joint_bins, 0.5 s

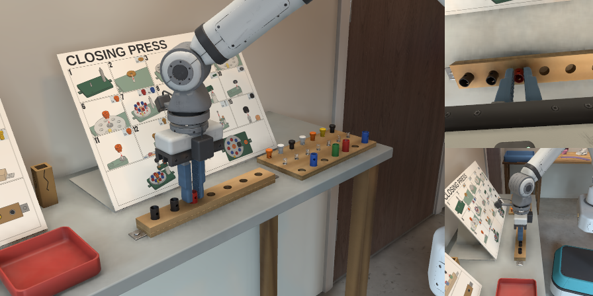R joints -53 40 87 0 53 40, 429 483 30, 1 1 -100, 22 -98 -1, 14. Torso joints 398. Camera -276 777 424, 83 -42 -38, -46 -89 -3

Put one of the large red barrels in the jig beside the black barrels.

129 129 127 130 129 126 67 128
